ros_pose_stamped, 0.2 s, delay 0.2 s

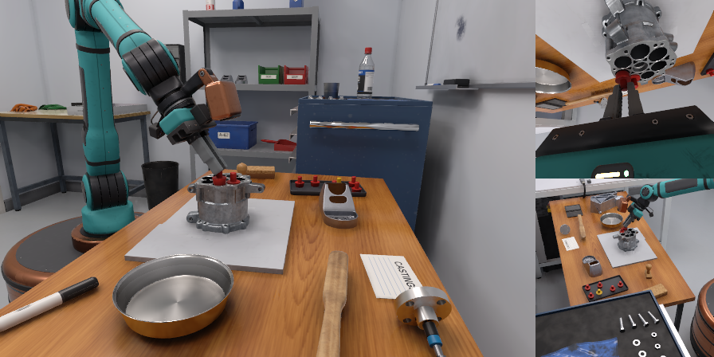R 642 -452 140, 58 -7 -81, 12 99 0, 11. Camera 834 -1044 287, -15 95 -27, 99 16 1
pose: {position: {x: 0.6421, y: -0.4521, z: 0.1398}, orientation: {x: 0.059, y: 0.949, z: -0.018, w: 0.309}}
gripper: {position: 0.0112}

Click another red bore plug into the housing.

pose: {position: {x: 0.6416, y: -0.4514, z: 0.1199}, orientation: {x: 0.059, y: 0.949, z: -0.018, w: 0.309}}
gripper: {position: 0.0001}
